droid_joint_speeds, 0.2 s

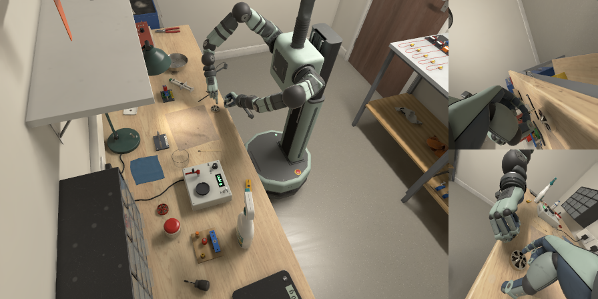R joints 137 -8 -2 98 -52 -19 -37, 471 -11 50, -16 10 -98, 31 95 4, 41, tips 13 3 104, 13 76 106, 5 37 63, -8 34 56. L joints 127 38 27 132 -18 13 -151, 449 40 43, 77 -29 -57, 34 94 -1, 0, tips 14 -32 91, 16 -44 92, 5 -37 55, -9 -35 48. Torso joints 669. Base. Camera 832 1123 1115, -21 -58 -79, -95 32 2

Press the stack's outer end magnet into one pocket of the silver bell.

[0.06, 0.13, 0.03, 0.51, 0.02, 1.01, -0.37, 0.49, 0.000, 0.000, 0.000, 0.000, 0.000, 0.000, 0.000, 0.000, 0.000, 0.000, 0.000, 0.000, 0.00, 0.00, 0.00, 0.00, 0.00, 0.00, 0.00, 0.99, 0.000, 0.000, 0.000, 0.000, 0.000, 0.000, 0.000, 0.000, 0.000, 0.000, 0.000, 0.000, 0.000, 0.000, 0.000, 0.00]
